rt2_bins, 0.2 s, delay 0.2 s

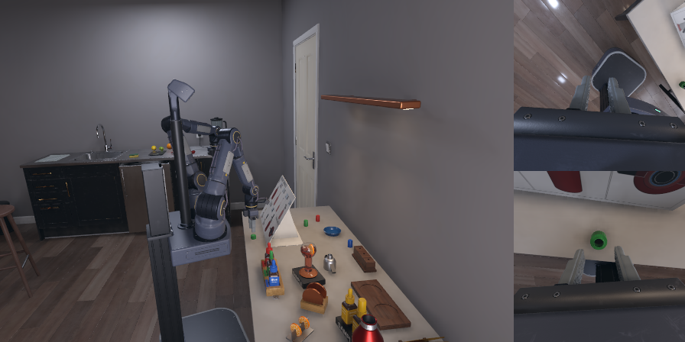R 317 -10 64, 0 -1 -100, -7 -100 1, 43. L 241 411 328, 1 0 -100, 50 -87 1, 25. Base. Camera -182 -1501 808, 33 91 -26, 94 -35 -4

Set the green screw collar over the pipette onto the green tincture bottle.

0 128 128 128 128 128 128 156 128 128 128 128 128 128 197 128 128 128
